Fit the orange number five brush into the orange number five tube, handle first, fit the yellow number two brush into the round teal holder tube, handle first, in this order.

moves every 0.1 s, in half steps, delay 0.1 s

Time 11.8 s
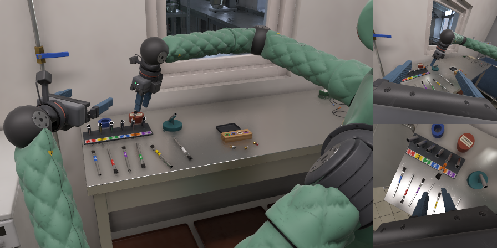C526 R461616521471595513541500591032e577571593 L437578456533507594594508467110e471668340

R533502453500432500500
R533502453500430500500
R531502455498430500500
R530504459498432500500
R528504465498432502500
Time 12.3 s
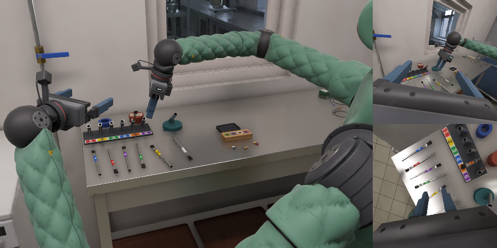C526 R469617509469595494481500598032e581577596 L437578456533507594594508467110e471668340

R527510469500430502500e504528504
R525514474500430502500
R520514480498432500500
R518520486498430500500
R513524491498430500500
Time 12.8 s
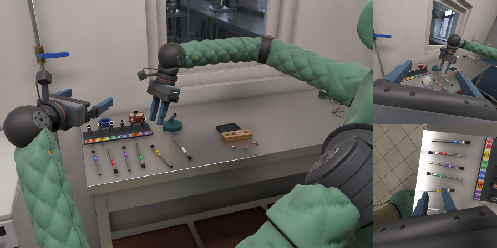C526 R474620502478595476428501569032e582584597 L437578456533507594594508467110e471668340

R510526497500430500500
R508528503500432500500
R505532507498430502500
R503536514498430500500
R500540520500430500500e472530483
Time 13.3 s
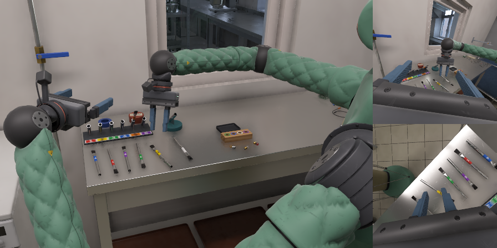C526 R476630503498594466400501508032e578594595 L437578456533507594594508467110e471668340

R496538524500432500500
R495538526500434502500
R496532522500444502500
R498524516500458500500
R501512510500476500500
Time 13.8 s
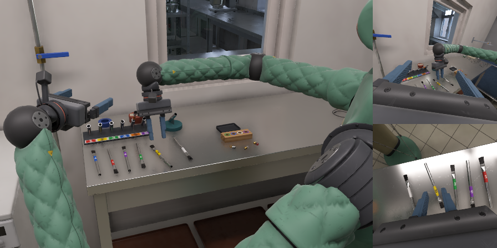C526 R474639509515594469410500457032e573599592 L437578456533507594594508467110e471668340

R501504506500488500500
hold
hold
hold
R505510494
R507524491500502500497
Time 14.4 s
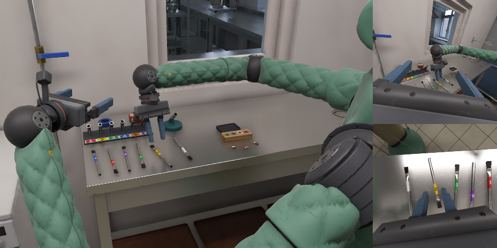C526 R474640509516594470412500452032e573599591 L437578456533507594594508467110e471668340

R509540487
R512544485502500502500
R511538487
R507526491
R505516494
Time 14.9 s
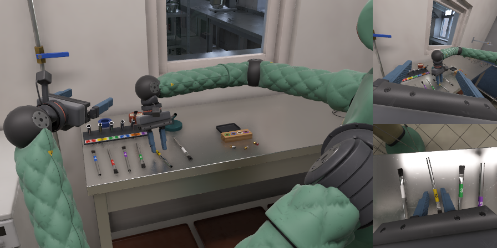C526 R476650506516594471412500452029e573605591 L437578456533507594594508467110e471668340

R504508496
hold
R502498498500500500471
hold
hold
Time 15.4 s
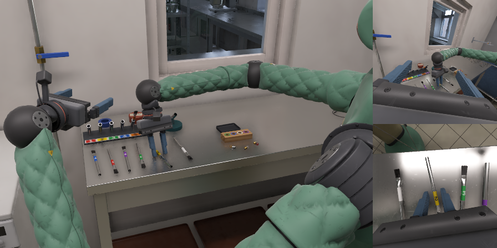C526 R476652505516594471412500452014e573605591 L437578456533507594594508467110e471668340

hold
hold
hold
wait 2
R504478502500502500500
R506456505500508500500
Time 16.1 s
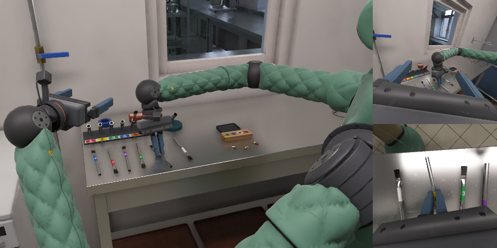C526 R476649506516594471412500453007e573605591 L437578456533507594594508467110e471668340

R509434509504526502500e511462511
R512428515506546503500
R516434524510558503500
R517450526510562501500
R517464526510564501500
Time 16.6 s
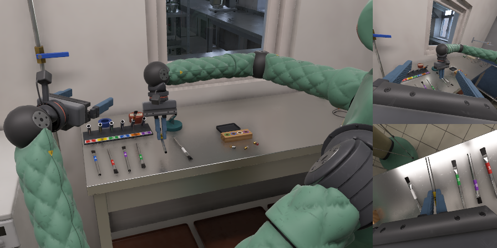C526 R479636510503596473400500491007e580594596 L437578456533507594594508467110e471668340

R515470528510566499500
R517474528510566499500
R519476528510566497500
R521480528508568497500
R521482526509566495500e514474505
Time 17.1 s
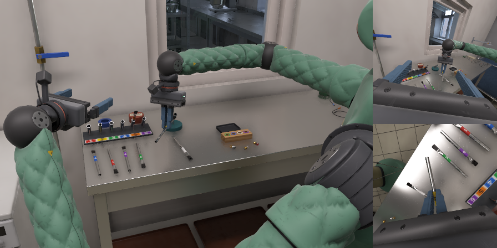C526 R482630517492598484412500548007e588587600 L437578456533507594594508467110e471668340

R521482528509568493500e514470505
R523480529509568493500e510472503
R525484529507566491500e506482501
R523480529505566490500e506478501
R525484529505568490500
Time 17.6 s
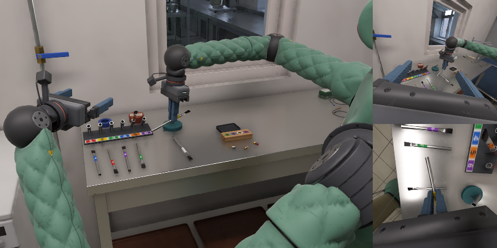C526 R488626524493600496455501589007e593579602 L437578456533507594594508467110e471668340

R523482527505566490500
R526482525503566490500
R526482525501568490500
R526482525499566490500
R526482523497566488500e512486503
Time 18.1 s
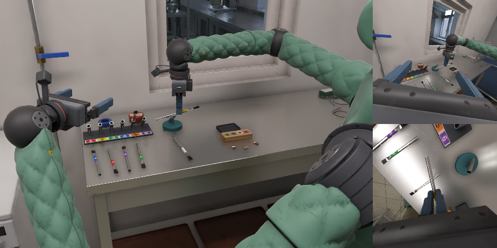C526 R493622531500600500513500599007e597575603 L437578456533507594594508467110e471668340

R526482525497568488500
R524484523497568490500
R522486522495566491500
R522492520495560493500
R518502522495554493500
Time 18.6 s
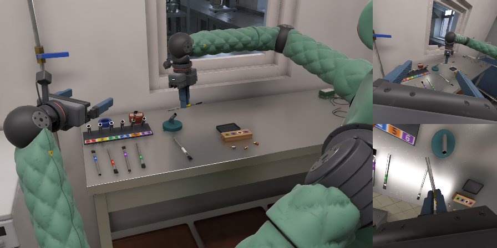C526 R499619536507600494566500575007e603572605 L437578456533507594594508467110e471668340

R512512521494546495500
R506522517496530498500
R503526512498514498500
R501518506
R500504502500502500500
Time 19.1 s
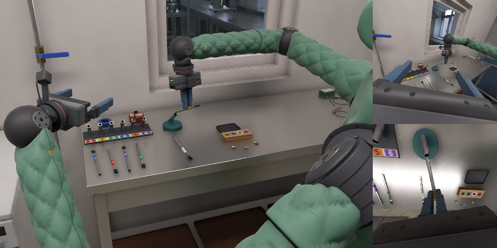C526 R500624540509599489582499557007e607575606 L437578456533507594594508467110e471668340

R502498500
hold
hold
R504502500500498502500
R504506500e496504500
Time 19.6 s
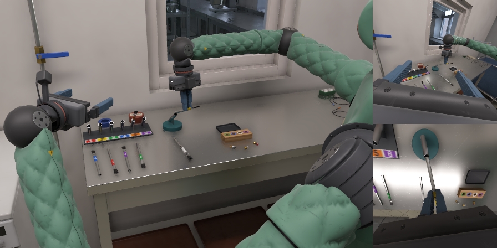C526 R500624540508599489582500557007e607575606 L437578456533507594594508467110e471668340

R502508500
R502506500
R502506502
R502502504
R497492506491500493500
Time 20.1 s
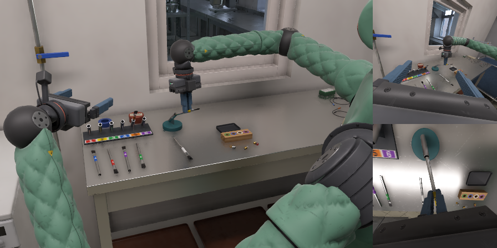C526 R500627541508599489582500557007e607576606 L437578456533507594594508467110e471668340

R495482510479500486500
R493480513474500481500
R494482516472500481500
R492486515475500485500
R492492517481500488500
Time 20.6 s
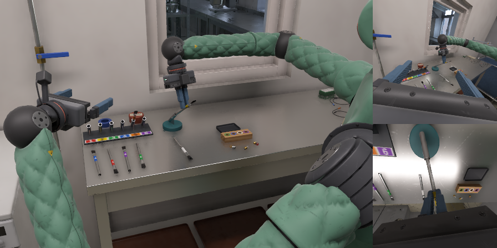C526 R497623544521593469582500557007e604579606 L437578456533507594594508467110e471668340

R490504517489500493500
R490516519
R488524521500500500500
R487528525
R486526523
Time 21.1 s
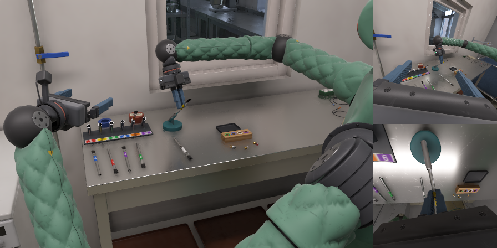C526 R494628549525590464582500557007e602583605 L437578456533507594594508467110e471668340

R488522519
R493512513
R499506510
R502500504
hold
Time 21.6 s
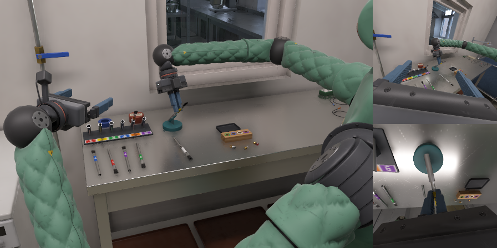C526 R491631552525590465582500557007e601584605 L437578456533507594594508467110e471668340

hold
R502498500500500500524
hold
hold
hold
R504486500
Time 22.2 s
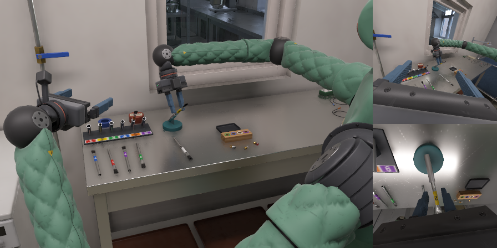C526 R491631552525590465582500557031e600584605 L437578456533507594594508467110e471668340

R504468500
R504446498504500504505e488472495
R504430496511500507500
R507426495519500514513
R509438493524500517500
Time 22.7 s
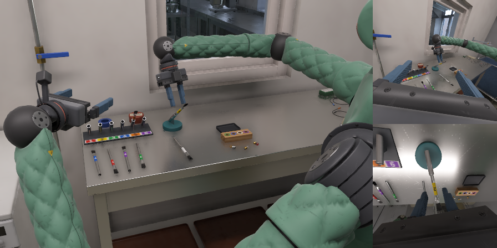C526 R492620552521593469582500557045e602576605 L437578456533507594594508467110e471668340

R511452493528500519507
R509462491530500519500
R507462491530500521508
R507464491528500521500
R509464493528500521507
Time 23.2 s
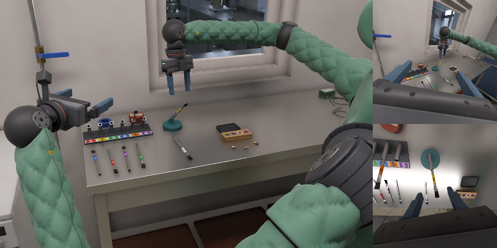C526 R493609549504600494582500557060e606566605 L437578456533507594594508467110e471668340

R509466493526500519500
R509470495523500514503
R507476495515500510500
R504486496509500507500
hold
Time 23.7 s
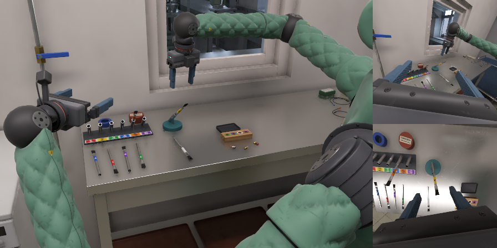C526 R494602548491599514582500557070e608561604 L437578456533507594594508467110e471668340

hold
hold
R504496500
hold
hold
R504498500
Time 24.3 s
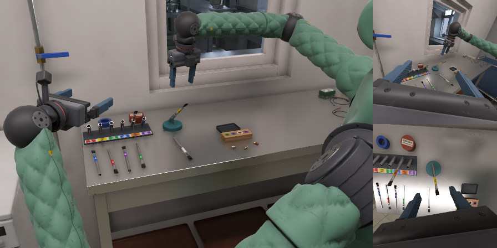C526 R494602548490599514582500557070e608560604 L437578456533507594594508467110e471668340

hold
hold
hold
hold
hold
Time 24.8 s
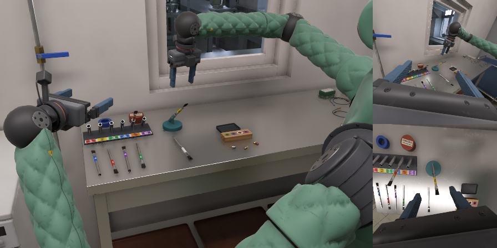C526 R495602548490599514582500557070e608560604 L437578456533507594594508467110e471668340

hold
hold
hold
hold
hold
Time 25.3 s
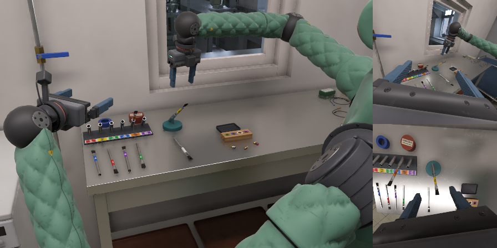C526 R495602548490599514582500557070e608560604 L437578456533507594594508467110e471668340

done
